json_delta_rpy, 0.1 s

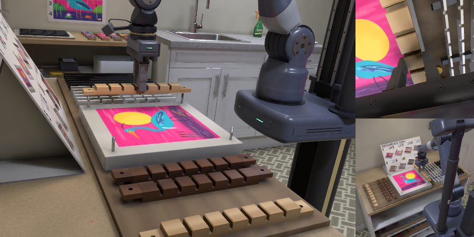R 514 10 101, -1 -1 -100, 7 -100 1, 29. Base. Camera 740 858 329, -35 -87 -34, -94 34 9

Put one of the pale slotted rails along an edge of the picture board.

{"arm": {"position": {"x": 0.8, "y": -0.9, "z": -0.9}, "rotation": {"roll": 0.2, "pitch": -0.1, "yaw": 0.0}, "grip": 0.01}}
